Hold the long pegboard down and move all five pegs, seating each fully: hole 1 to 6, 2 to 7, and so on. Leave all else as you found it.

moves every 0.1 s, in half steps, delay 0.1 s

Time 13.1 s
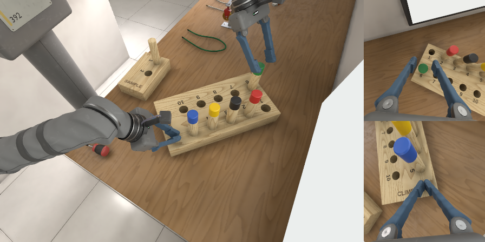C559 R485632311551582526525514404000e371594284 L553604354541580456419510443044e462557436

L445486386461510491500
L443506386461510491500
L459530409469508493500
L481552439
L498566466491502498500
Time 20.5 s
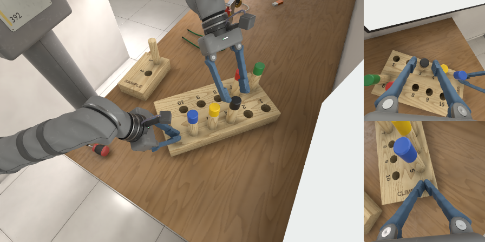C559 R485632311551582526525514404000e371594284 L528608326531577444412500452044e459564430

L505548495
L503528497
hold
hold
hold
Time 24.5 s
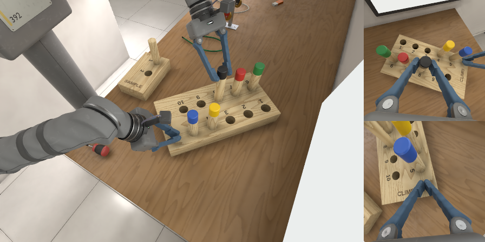C559 R485632311551582526525514404000e371594284 L521610347531576443412500452028e466568460

L502540500
L500522500
L500510500
hold
hold
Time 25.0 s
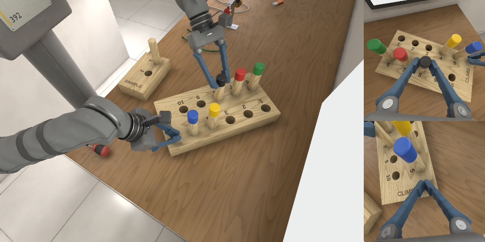C559 R485632311551582526525514404000e371594284 L521616347531576443412500452028e466570460

L502506500502500501516
L502502500
hold
L501498498
hold
hold
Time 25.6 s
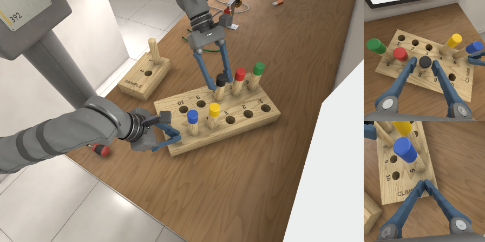C559 R485632311551582526525514404000e371594284 L521616347531577444412500452044e466570459

hold
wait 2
L504470493
L507438486
L507416471
L504416458502504501500
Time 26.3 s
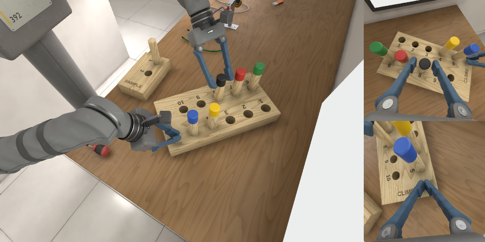C559 R485632311551582526525514404000e371594284 L521610346531577444412500452044e466565457

L484436434507508502500
L462458413512514505500
L446486398514516505500
L444508398514516507500
L462534419509512504500
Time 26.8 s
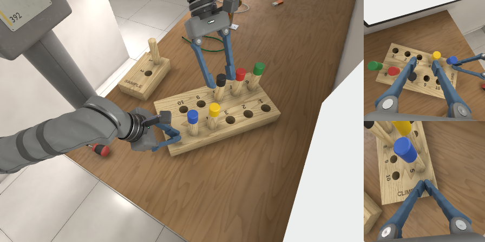C559 R485632311551582526525514404000e371594284 L517599332526580446409500458044e464558442

L483554440
L499570463
L506572476500502500500
L505564488
L505548495500500500500
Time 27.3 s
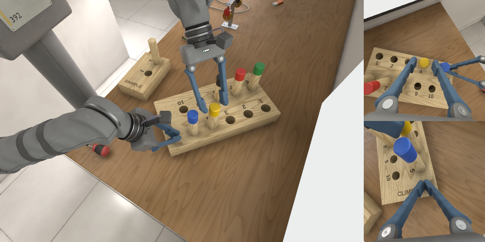C559 R485632311551582526525514404000e371594284 L513611320521583448407500463044e458562426

L501530498
hold
hold
hold
hold
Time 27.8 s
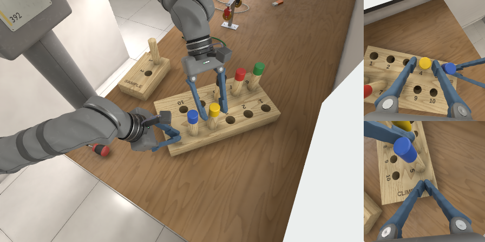C559 R485632311551582526525514404000e371594284 L513615319521583448407500463044e457563425

L502502500500500500473
hold
hold
hold
hold
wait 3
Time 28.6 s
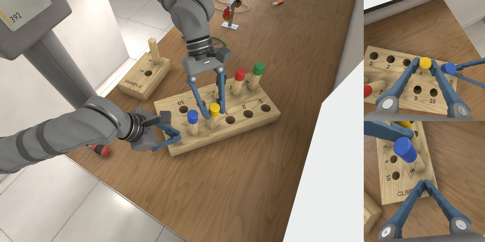C559 R485632311551582526525514404000e371594284 L513616319521583448407500463028e457564425

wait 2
L502482500
L502462500
L502438500
L502426500
L500428500e499464496
L500436502
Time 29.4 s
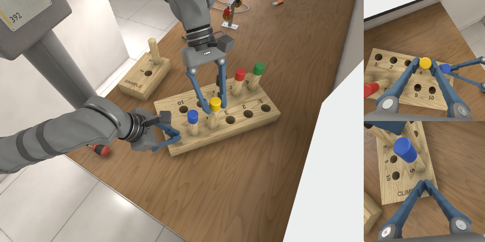C559 R485632311551582526525514404000e371594284 L513606319521583448407500463028e458557425

L494454518
L489470540
L479490573
L471506598
L466520603
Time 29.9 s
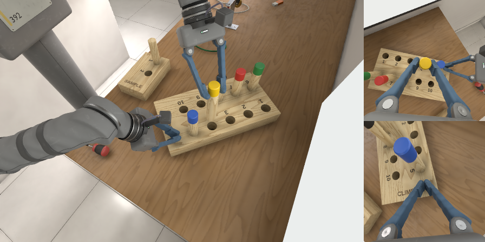C559 R485632311551582526525514404000e371594284 L511598327522583448407501462028e463556439

L469528592
L478524561
L489516531
hold
hold
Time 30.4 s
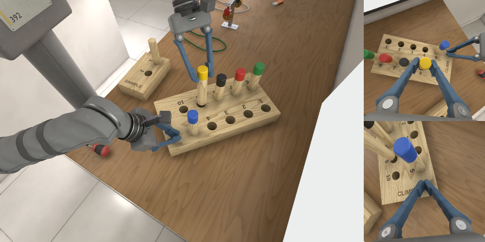C559 R485632311551582526525514404000e371594284 L506602341521583448407500463028e467559454

hold
hold
L502516500
L502534500
L502556500
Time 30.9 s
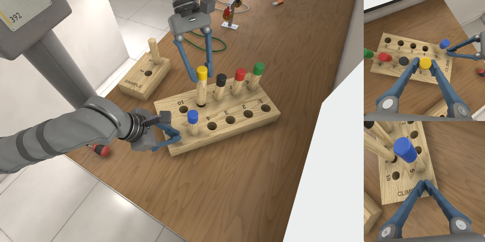C559 R485632311551582526525514404000e371594284 L506604342521583448407500463028e466560454

L502566500
L502568500
L502560500
L500540500
L500520500
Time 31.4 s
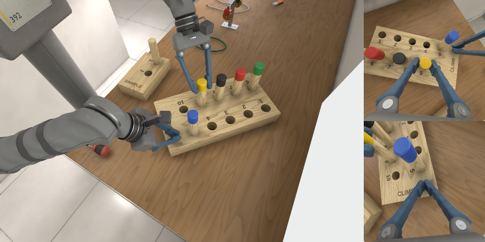C559 R485632311551582526525514404000e371594284 L506616342521583448407500463028e466567455

L500510500
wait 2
L500506500502500500516
L500502500
hold
L502500500
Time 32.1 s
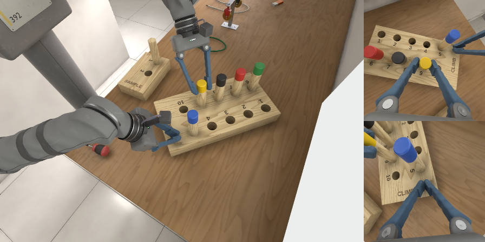C559 R485632311551582526525514404000e371594284 L506616342521583448407500463028e466567455

hold
hold
hold
hold
hold
